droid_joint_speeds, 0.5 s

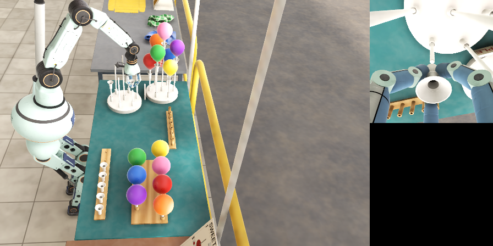R joints -10 17 113 -2 42 -22, 417 72 195, 0 0 -100, 84 55 0, 11, tips 0 -12 146, 13 7 146, -12 6 146. Torso joints 252. Base. Camera 143 -1703 1435, 26 72 -65, 96 -27 8

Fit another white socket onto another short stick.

[0.00, 0.08, 0.02, 0.00, -0.10, 0.00, 1.00, 0.000, 0.000, 0.000, 0.000, 0.000, 0.000, 0.000, 0.000, 0.000, 0.000, 0.000, 0.000, 0.000]
